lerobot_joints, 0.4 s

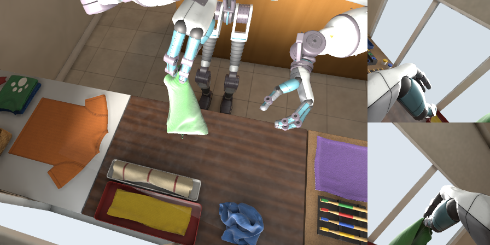R joints 132 22 -70 100 35 -103 63, 803 5 1421, 52 -21 -83, 83 -8 55, 0, tips 22 50 153, 31 65 155, 6 59 153. L joints 120 78 -94 135 18 -53 157, 710 255 1170, 67 -65 -35, -70 -71 -1, 46, tips 22 -25 153, 30 -91 155, 6 -92 155. Torso joints 436. Base. Camera 1101 118 1812, -42 -17 -89, -26 96 -7
{"right_j1.pos": 132.2, "right_j2.pos": 21.9, "right_j3.pos": -69.7, "right_j4.pos": 99.7, "right_j5.pos": 34.7, "right_j6.pos": -103.5, "right_j7.pos": 62.6, "right_grip.pos": 0, "right_thumb_x.pos": 22.3, "right_thumb_y.pos": 49.8, "right_thumb_z.pos": 153.1, "right_index_x.pos": 31.2, "right_index_y.pos": 65.4, "right_index_z.pos": 155.2, "right_middle_x.pos": 5.8, "right_middle_y.pos": 58.9, "right_middle_z.pos": 153.2, "left_j1.pos": 119.9, "left_j2.pos": 78.3, "left_j3.pos": -94.2, "left_j4.pos": 135.3, "left_j5.pos": 18.1, "left_j6.pos": -52.6, "left_j7.pos": 156.6, "left_grip.pos": 39, "left_thumb_x.pos": 21.7, "left_thumb_y.pos": -24.7, "left_thumb_z.pos": 153.4, "left_index_x.pos": 29.7, "left_index_y.pos": -91.2, "left_index_z.pos": 154.9, "left_middle_x.pos": 5.7, "left_middle_y.pos": -91.6, "left_middle_z.pos": 154.6, "t1.pos": 435.8, "forward.pos": 0.0, "left.pos": 0.0, "turn_left.pos": 0.0}

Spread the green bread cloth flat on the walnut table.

{"right_j1.pos": 132.3, "right_j2.pos": 21.9, "right_j3.pos": -69.9, "right_j4.pos": 99.6, "right_j5.pos": 34.5, "right_j6.pos": -103.5, "right_j7.pos": 62.3, "right_grip.pos": 0, "right_thumb_x.pos": 25.4, "right_thumb_y.pos": 78.1, "right_thumb_z.pos": 141.0, "right_index_x.pos": 29.0, "right_index_y.pos": 45.0, "right_index_z.pos": 146.1, "right_middle_x.pos": 6.6, "right_middle_y.pos": 50.2, "right_middle_z.pos": 149.2, "left_j1.pos": 119.6, "left_j2.pos": 78.1, "left_j3.pos": -94.1, "left_j4.pos": 135.3, "left_j5.pos": 17.9, "left_j6.pos": -52.7, "left_j7.pos": 157.2, "left_grip.pos": 39, "left_thumb_x.pos": 21.6, "left_thumb_y.pos": -24.8, "left_thumb_z.pos": 153.4, "left_index_x.pos": 29.7, "left_index_y.pos": -91.2, "left_index_z.pos": 154.9, "left_middle_x.pos": 5.8, "left_middle_y.pos": -91.7, "left_middle_z.pos": 154.0, "t1.pos": 435.8, "forward.pos": -0.1, "left.pos": 0.0, "turn_left.pos": 0.0}
